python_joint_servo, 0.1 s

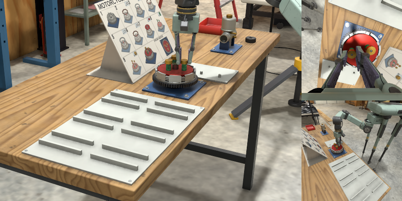R joints 29 111 -80 103 -66 95 -54, 647 208 104, -1 0 -100, 77 64 -1, 23. Torso joints 618. Base. Camera -446 1326 626, 69 -61 -40, -66 -75 2
arm.servo_j([0.511, 1.944, -1.390, 1.791, -1.155, 1.654, -0.937])
arm.gripper.move(0.023)
torso.move(0.618)
base.move(0.000, 0.000, 0.000)

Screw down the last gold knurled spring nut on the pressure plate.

arm.servo_j([0.520, 1.949, -1.390, 1.797, -1.158, 1.650, -0.421])
arm.gripper.move(0.000)
